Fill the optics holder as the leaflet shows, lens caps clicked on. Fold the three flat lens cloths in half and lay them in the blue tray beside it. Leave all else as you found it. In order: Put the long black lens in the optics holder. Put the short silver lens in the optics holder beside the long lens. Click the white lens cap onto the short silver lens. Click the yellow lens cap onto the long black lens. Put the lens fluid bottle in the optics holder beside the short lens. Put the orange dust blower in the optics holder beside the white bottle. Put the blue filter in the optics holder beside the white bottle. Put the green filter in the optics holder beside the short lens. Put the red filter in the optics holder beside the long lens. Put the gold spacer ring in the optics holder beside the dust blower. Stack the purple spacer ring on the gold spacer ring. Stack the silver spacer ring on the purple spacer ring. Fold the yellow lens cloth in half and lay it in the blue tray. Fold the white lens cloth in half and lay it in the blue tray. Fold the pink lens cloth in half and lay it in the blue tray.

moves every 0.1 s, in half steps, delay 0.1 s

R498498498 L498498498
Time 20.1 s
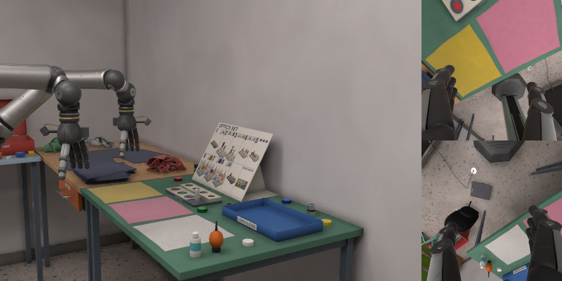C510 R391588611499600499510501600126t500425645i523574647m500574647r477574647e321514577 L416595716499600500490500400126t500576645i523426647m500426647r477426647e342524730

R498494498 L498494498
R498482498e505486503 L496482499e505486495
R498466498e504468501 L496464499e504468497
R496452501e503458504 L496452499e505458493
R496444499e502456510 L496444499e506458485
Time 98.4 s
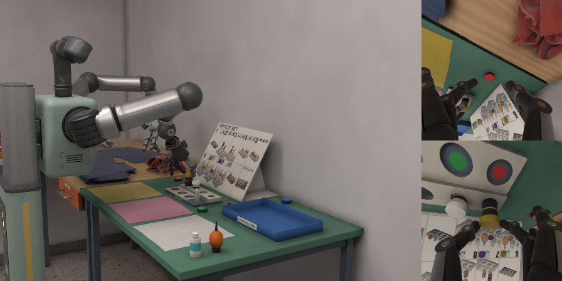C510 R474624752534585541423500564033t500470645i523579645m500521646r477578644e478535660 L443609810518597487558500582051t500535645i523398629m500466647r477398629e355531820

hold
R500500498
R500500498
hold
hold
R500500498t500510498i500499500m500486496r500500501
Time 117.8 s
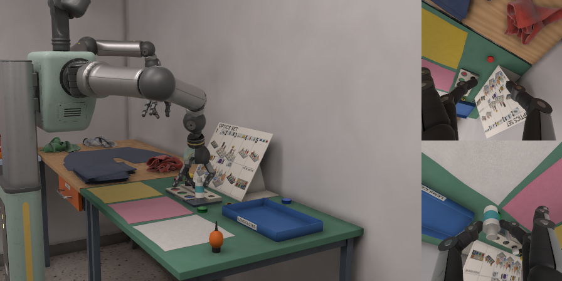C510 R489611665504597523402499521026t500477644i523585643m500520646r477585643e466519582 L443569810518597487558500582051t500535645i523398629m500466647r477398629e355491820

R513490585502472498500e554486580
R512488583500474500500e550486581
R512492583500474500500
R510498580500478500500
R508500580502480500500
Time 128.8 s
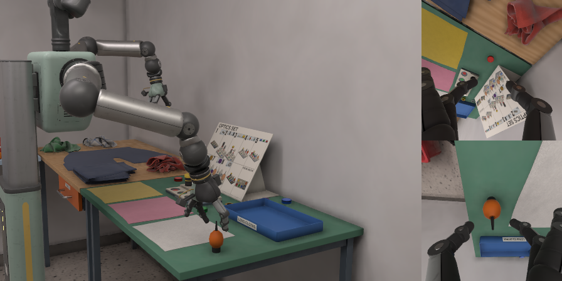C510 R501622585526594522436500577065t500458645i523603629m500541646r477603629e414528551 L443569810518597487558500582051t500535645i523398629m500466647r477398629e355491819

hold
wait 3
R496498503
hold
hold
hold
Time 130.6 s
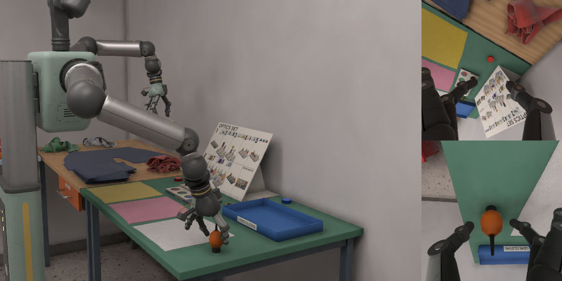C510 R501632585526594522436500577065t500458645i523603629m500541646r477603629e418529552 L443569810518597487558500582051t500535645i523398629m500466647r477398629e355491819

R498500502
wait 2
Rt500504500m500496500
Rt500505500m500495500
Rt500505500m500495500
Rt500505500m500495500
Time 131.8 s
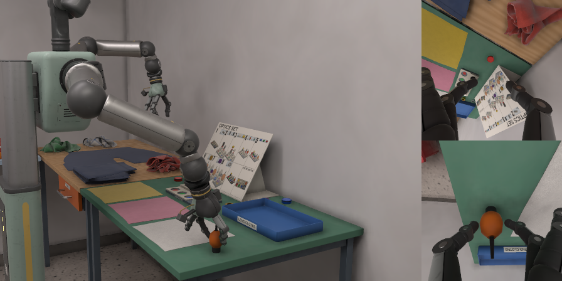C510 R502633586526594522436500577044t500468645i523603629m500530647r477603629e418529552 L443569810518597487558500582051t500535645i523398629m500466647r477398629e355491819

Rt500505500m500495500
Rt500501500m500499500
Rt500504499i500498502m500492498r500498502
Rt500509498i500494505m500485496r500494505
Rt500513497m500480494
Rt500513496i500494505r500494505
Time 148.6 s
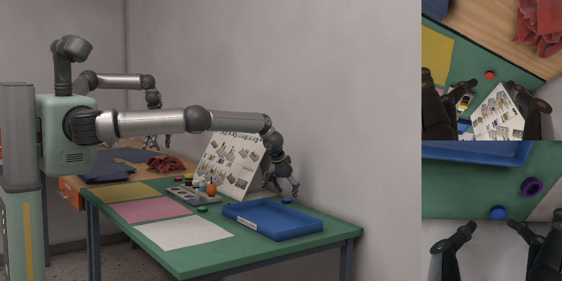C510 R573632705529591531433496574055t500462645i523602629m500536646r477603629e484554649 L443606810518597487558500582051t500535645i523398629m500466647r477398629e355529819

R500508522
R498506514
R497502507
hold
R496498499
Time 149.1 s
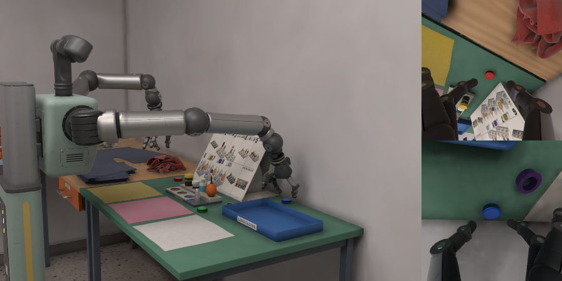C510 R574634709530590531433496575055t500462645i523602629m500536646r477603629e483556655 L443606810518597487558500582051t500535645i523398629m500466647r477398629e355529819

hold
hold
hold
hold
R493498495
hold
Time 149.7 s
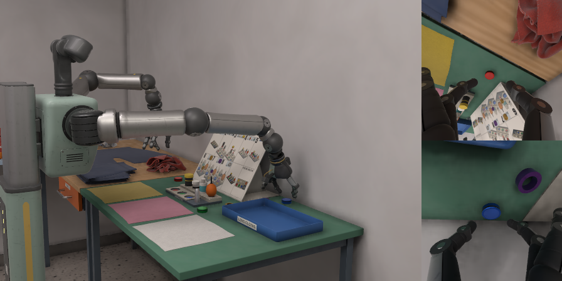C510 R573634710530590531433496575055t500462645i523602629m500536646r477603629e483556655 L443606810518597487558500582051t500535645i523398629m500466647r477398629e355529819

R495498495
hold
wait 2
R494506499
R494514499
R494516499
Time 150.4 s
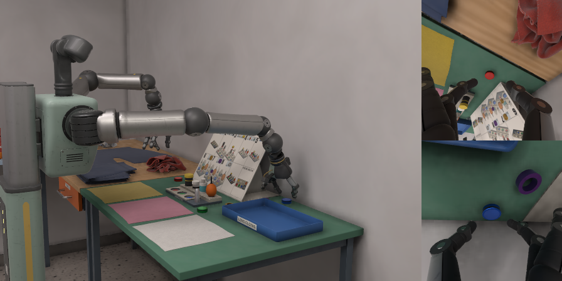C510 R573635709530590531433496575055t500462645i523602629m500536646r477603629e483557654 L443606810518597487558500582051t500535645i523398629m500466647r477398629e355529819

R494514501
R494514499
R496514499
R496510499
R496508499
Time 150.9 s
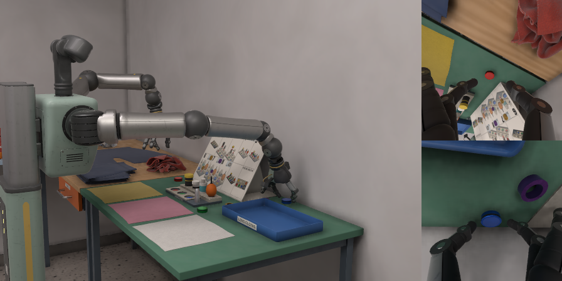C510 R573639710529590531433496575055t500462645i523602629m500536646r477603629e483559656 L443606810518597487558500582051t500535645i523398629m500466647r477398629e355529819

R495506497
R495504497
hold
hold
Rt500503500m500497500
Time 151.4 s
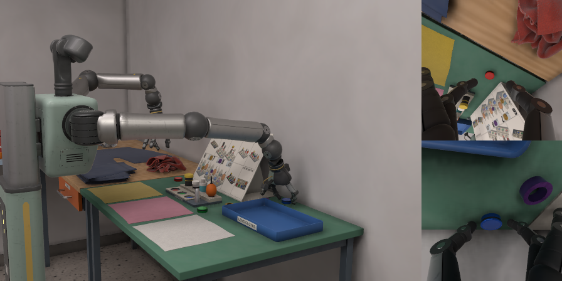C510 R573640710530590531433497575055t500463645i523602629m500536646r477603629e483560656 L443606810518597487558500582051t500535645i523398629m500466647r477398629e355529819

Rt500505500m500495500
hold
Rt500505500m500496500
Rt500505500m500496500
Rt500505500m500496500
Rt500505500m500496500
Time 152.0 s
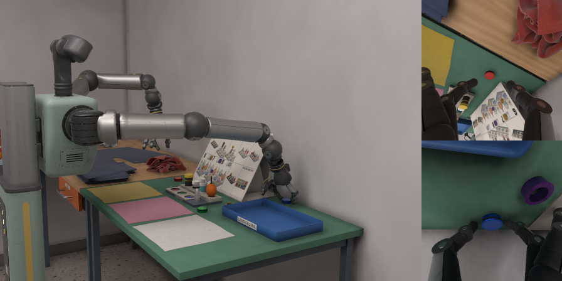C510 R573640710530590530433497575045t500466645i523602629m500529646r477603629e483560656 L443606810518597487558500582051t500535645i523398629m500466647r477398629e355529819

Rt500505500m500496500
Rt500505500m500496500
Rt500505500m500496500
Rt500505500m500496501
Rt500502500m500499500
Rt500505499i500498502m500494498r500498501
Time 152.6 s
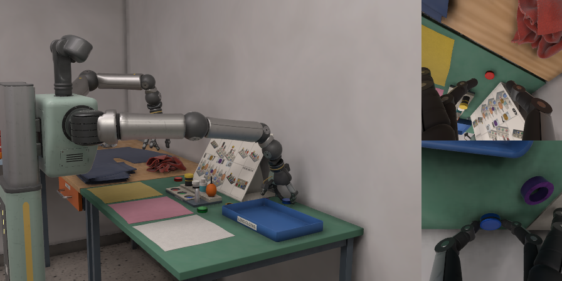C510 R573640710530590530434497575038t500469645i523602629m500525647r477603629e483560656 L443606810518597487558500582051t500535645i523398629m500466647r477398629e355529819

Rt500508498i500494505m500489496r500495505
Ri500494505r500494505
Rt500510497i500494505m500489497r500494505
Rt500509498i500494505r500494505
Ri500493505r500493505
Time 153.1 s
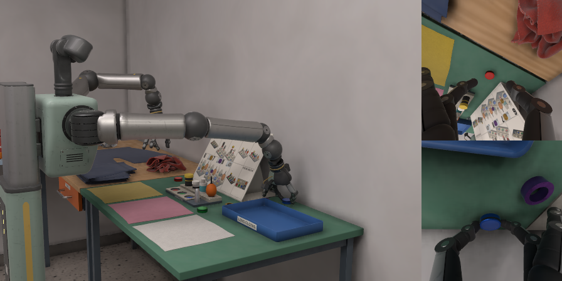C510 R573640710530590530434497575035t500470645i523595635m500523646r477595635e483560656 L443606810518597487558500582051t500535645i523398629m500466647r477398629e355529819

Ri500493505r500493505
R493496497t500509498i500493504m500488497
R495486495t500510498i500493504r500495503
R498476490500500500500t500508498i500494503m500490497
R498472486t500505499i500495503m500493499
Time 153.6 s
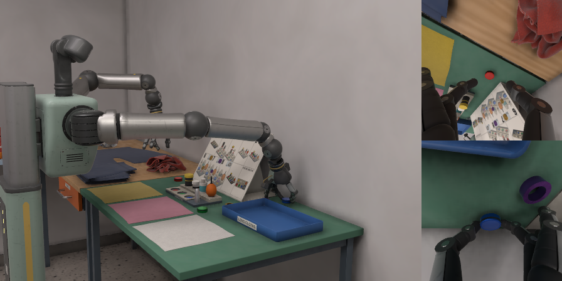C510 R573638709530591530433497575035t500471645i523584642m500524646r477586641e483559655 L443606810518597487558500582051t500535645i523398629m500466647r477398629e355529819

R494470479t500504499i500498501m500494499
R493468471i500502499r500501499
R489470461i500504498r500502498
R484470456i500504497
R474472454500504500500
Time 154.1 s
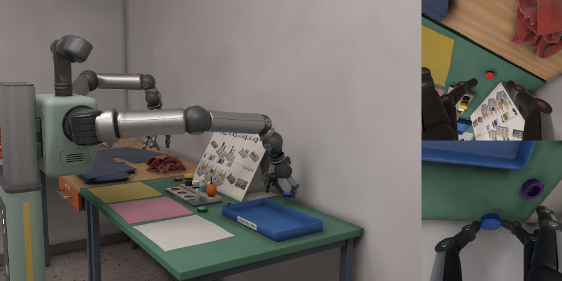C510 R572630701530591530433497575036t500471645i523586642m500525647r477587640e485552642 L443606810518597487558500582051t500535645i523398629m500466647r477398629e355529819

R462474456500506500500
R450478456500508502500e492478416
R438484458500510502500
R426488458500512500500i500502500
R420490459500514500500i500501500m500492498
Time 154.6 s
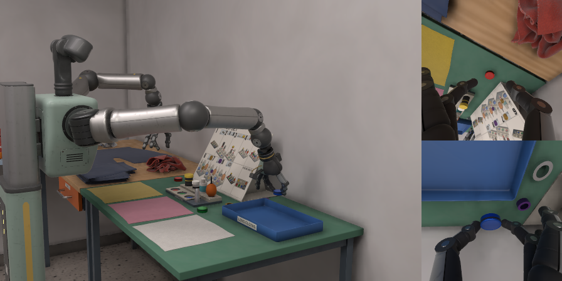C510 R558626689533590528440497580036t500471645i523588640m500525647r477588640e482547617 L443606810518597487558500582051t500535645i523398629m500466647r477398629e355529819

R414490460500514502500m500493498
R416490462500514502500
R416492460500514502500t500505499i500498501m500491498r500499501e473496440
R416492462500514502500t500506499i500496502m500490497r500496502
R416492462500514500500t500507499i500495503m500489497r500494503
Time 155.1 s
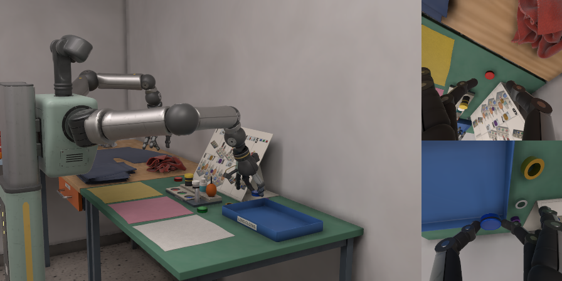C510 R536623678536590523452496588036t500471645i523586641m500524647r477586641e474547596 L443606810518597487558500582051t500535645i523398629m500466647r477398629e355529819

R418492459500514500500t500508498i500494503m500488496r500494503
R416494462498514502500t500509498i500495502m500486496r500495503
R418494471498512502500i500496502r500496502
R416494484500510500500m500487496
R417498500500506500500i500498501r500498501e495496495
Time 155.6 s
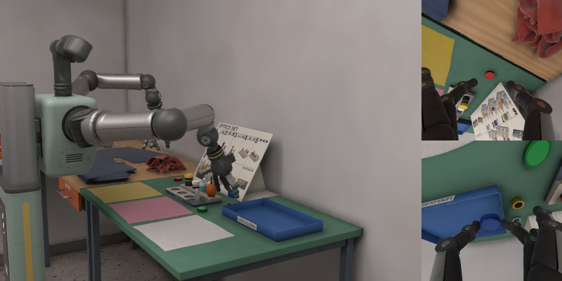C510 R513622669539590519463497593035t500471645i523579645m500524646r477579644e467549585 L443606810518597487558500582051t500535645i523398629m500466647r477398629e355529819

R417502514500504502500t500508498m500489497e506488513
R417504524t500509498m500488496e515482528
R414504533t500508498m500489497e521468539
R413504537t500505499i500501499m500493498r500501500e526452554
R417502539t500504499i500505498m500494498r500504498e526442569
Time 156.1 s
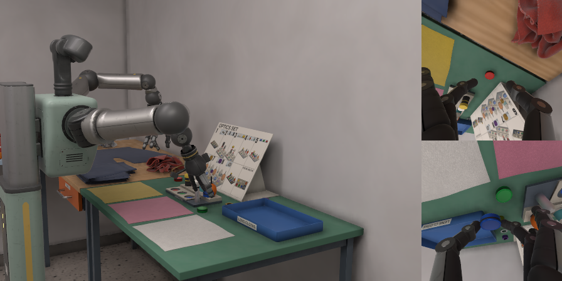C510 R491623675539590518465496593035t500471645i523578645m500524646r477578645e471542592 L443606810518597487558500582051t500535645i523398629m500466647r477398629e355529819

R424504540i500507497r500506497e526440581
R431504546i500507497r500506497e532464592
R445506556r500505497e536488601
R458508564i500503498e528484607
R467506571e513460613
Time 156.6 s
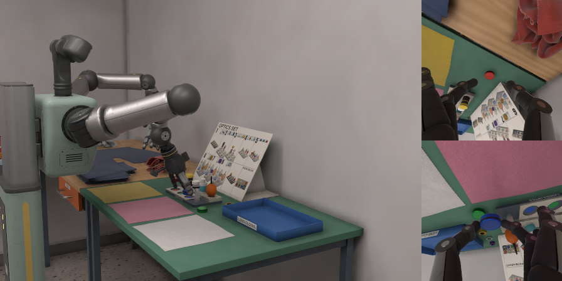C510 R474625689539591518465497594036t500471645i523586641m500524646r477586641e478532617 L443606810518597487558500582051t500535645i523398629m500466647r477398629e355529819

R474506573i500502499r500502499e498446616
R482504572e488452606
R487506567e491476587
R496508560e497500565
R505514550
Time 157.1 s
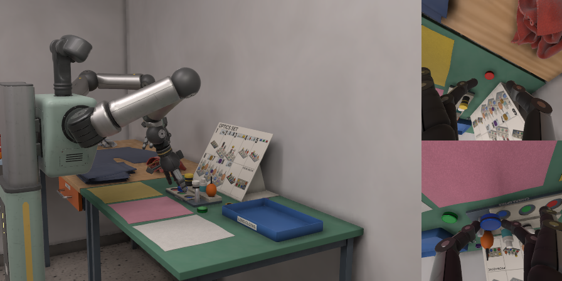C510 R470627708539591517465497594036t500471645i523588640m500524646r477588640e477523644 L442606810518597487558500582051t500535645i523398629m500466647r477398629e355529819

R514516536i500501499
R521518525
R521518515
R518520509
R511518504
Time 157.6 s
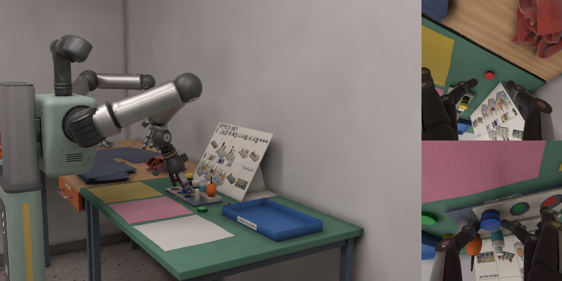C510 R475633716538591518465497594036t500471645i523589639m500524646r477588640e478528649 L443606810518597487558500582051t500535645i523398629m500466647r477398629e355529819

R506514501
R502508500
hold
hold
hold
hold
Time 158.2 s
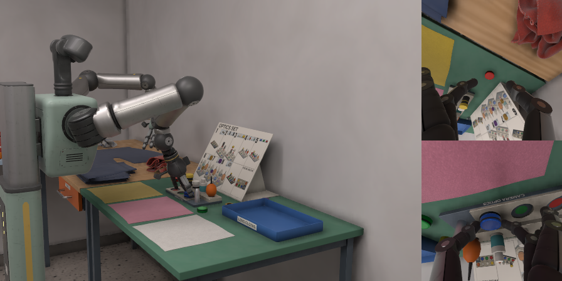C510 R476635716538591518465497593036t500471645i523589639m500524646r477588640e479530649 L443606810518597487558500582051t500535645i523398629m500466647r477398629e355529819

hold
R502500498
hold
R502498498
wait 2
R498500498
R500504500
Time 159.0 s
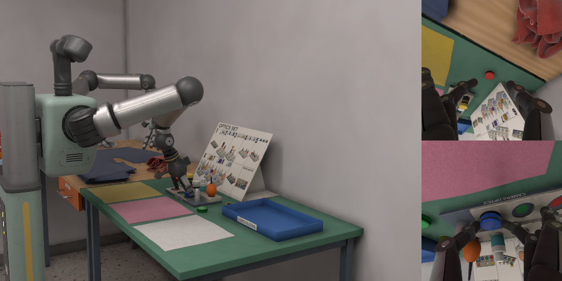C510 R476635716538591518465497593036t500471645i523589639m500524646r477588640e479530649 L443606810518597487558500582051t500535645i523398629m500466647r477398629e355529819

hold
R500504498
R500504498
R500504498
Rt500505499i500498501m500492498
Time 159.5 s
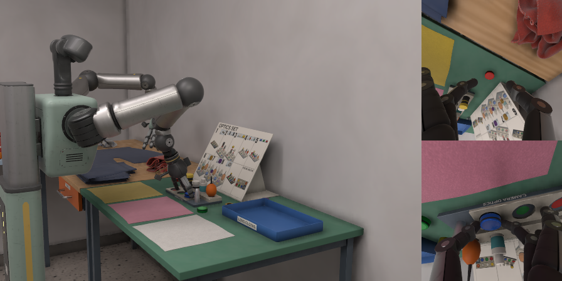C510 R476636716539591518465497593036t500471645i523589639m500524646r477588640e479531650 L442606810518597487558500582051t500535645i523398629m500466647r477398629e355529819

R500506498t500506499i500496502m500491498r500498501
Rt500507499i500495503m500489497r500495503
R500508498i500494503m500488497r500493504
Rt500508498i500494503m500487496r500494503
Rt500509498i500495502m500486496r500495502
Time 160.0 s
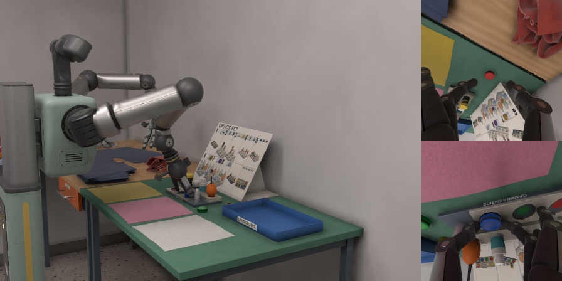C510 R476636716539590517465497593035t500471645i523583643m500524646r477582643e479531650 L442606810519597487558500582051t500535645i523398629m500466647r477398629e355529819

Ri500496502
Rr500498501
Rt500507499m500490497
R500506498t500502499i500499500m500497499r500501500
R500504498t500499500i500500499m500501500
Ri500501500
Rt500499500i500500501
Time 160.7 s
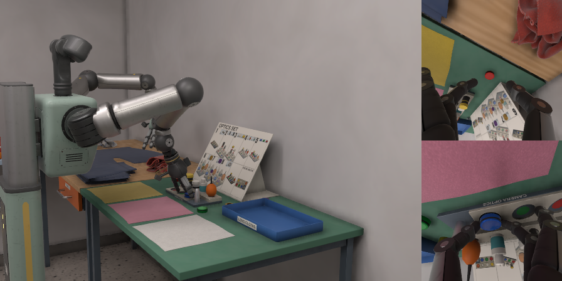C510 R476636716539591517465497593037t500470644i523581643m500525646r477580644e479531650 L442607810518597487558500582051t500535645i523398629m500466647r477398629e355529819

Rt500498500m500501500
Rt500496501i500499500m500502500
Rt500493501i500506496m500507500r500507496
Rt500492501i500511493r500514492
Rt500491501i500515490m500504500r500514492
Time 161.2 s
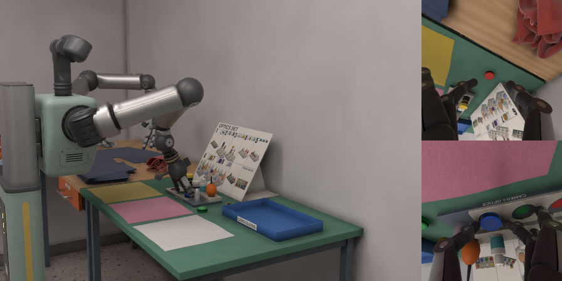C510 R476636717539591518464497593043t500469644i523585641m500530646r477583643e479531650 L442606810518597487558500582051t500535645i523398629m500466647r477398629e355529819

Rt500491501i500511492r500513491
Rt500499500i500508494r500509493
Ri500507495r500508493
R498496498t500501500m500498500r500505496 L499500496
R498494498t500504500i500501500m500493499r500500499 L503502493500498500500
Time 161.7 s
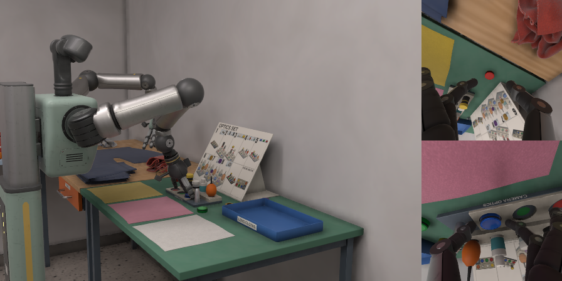C510 R476637716538591518465496593052t500463645i523601630m500532646r477601631e480531649 L443606810518597487558500582051t500535645i523398629m500466647r477398629e355529819

R497488496t500508499i500494505m500488498r500495504 L507504491500494502500
R495480495t500510499m500488498r500494505e493482497 L512508488500492502500
R495472495t500501500i500503497m500506501r500503498 L515512483500490500500
R493466495t500497501i500508493 L517514481500488500500
R492462491 L519516481500488502500
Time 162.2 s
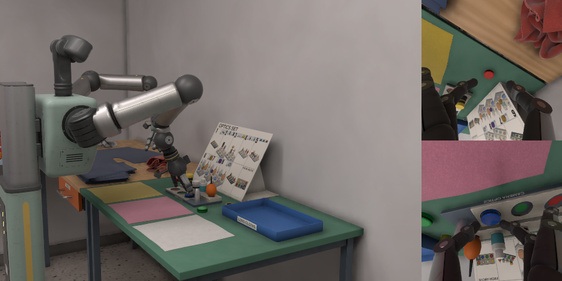C510 R476632716538591518465496593039t500469644i523597634m500526646r477600631e478527648 L446609808518598488552500586051t500535645i523398629m500466647r477398629e359530819

R494460487498498500500i500504496 L521516480500486502500
R497462480498494500500t500499500i500503498 L521516478500486502500
R500464474498490502500 L521516478502486502500
R504474465497484505500i500502498 L521516478502488502500
R511480459495480505500 L521516478500488502500
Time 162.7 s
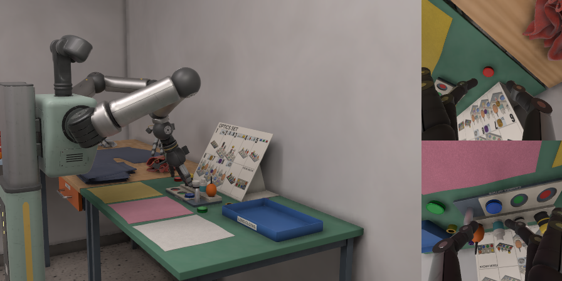C510 R475622711536591519459497591048t500466645i523602630m500532646r477602629e477522636 L451614803518598491540501591051t500535645i523398629m500466647r477398629e366532817

R515488455493476505500 L521516480500486500500
R518492450491472506500e496510417 L519516481500486500500
R518494450491470508500e492512418 L519516481500488502500
R518496450493470507500e489516423 L521516480502488502500
R518498452493470507500 L519516481502488500500
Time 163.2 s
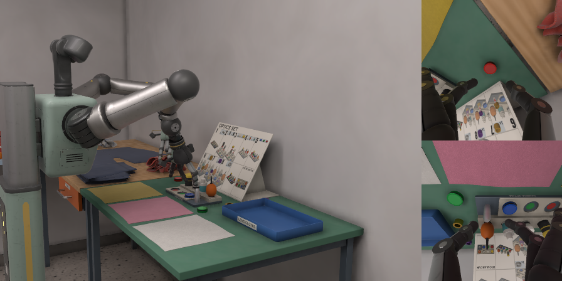C510 R479619699526594520438500578048t500466645i523603629m500532646r477602629e475525615 L457619798517598494529501596051t500535645i523398629m500466647r477398629e374534814

R520500454491470508500 L516516485500488500500
R521504456491470506500 L510518490500492500500
R521510458493472505500 L505520493500496500500
R524514461493472507500 L501520496500498500500
R522518464493474505500 L500520498
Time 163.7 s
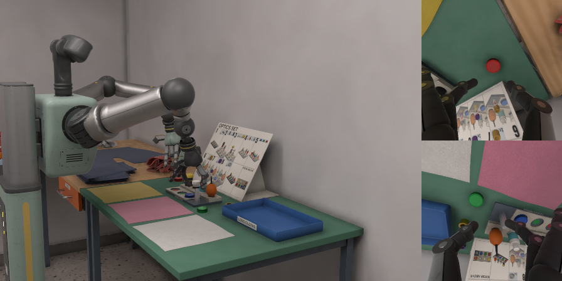C510 R486621687514597519419500558048t500466645i523603629m500532646r477602629e472531601 L461624795517598495522501598051t500535645i523398629m500466647r477398629e378537813

R519522470493476505500 L498520500
R512526478494482503500 L498520500500500500500
R507528485496488503500 L498520500
R505528491498494500500 L498518498
R501522496e509524505 L496512501
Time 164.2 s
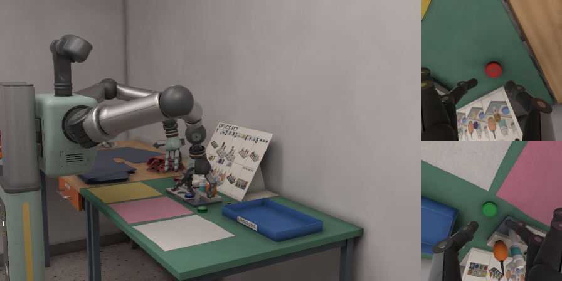C510 R490628680506598516410499543048t500466645i523603629m500532646r477602629e473535599 L461630794516599495521501598051t500535645i523398629m500466647r477398629e379540814

R498516498500500500500 L496506501
R498508498 L498504500
hold
R498500500 L498498498
hold
